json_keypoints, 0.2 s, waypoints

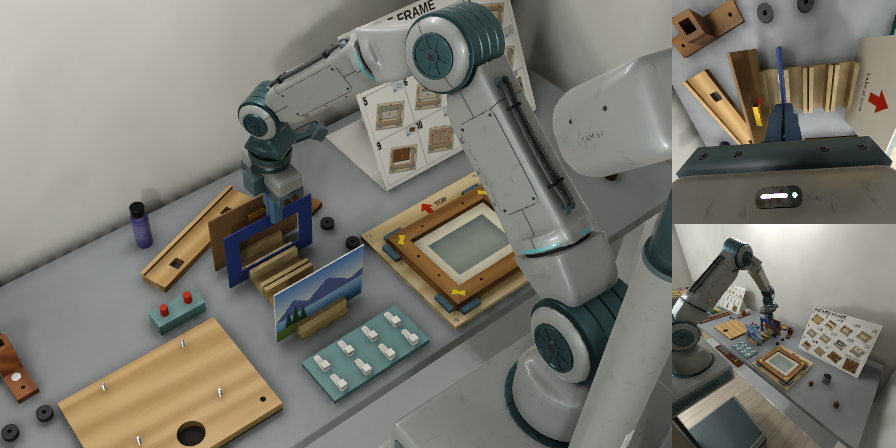R 606 121 131, 0 0 -100, -100 -2 0, 1. Base. Camera -302 643 1224, 55 -40 -73, -58 -81 0
{"arm": {"points": [605.8, 120.5, 251.1, 617.1, 120.8, 131.2, 595.7, 120.3, 131.1]}, "base": [0.0, 0.0, 0.000]}

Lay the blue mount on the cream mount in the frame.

{"arm": {"points": [606.2, 117.8, 274.0, 617.2, 118.1, 154.0, 596.7, 117.6, 153.9]}, "base": [0.2, 0.0, 0.000]}
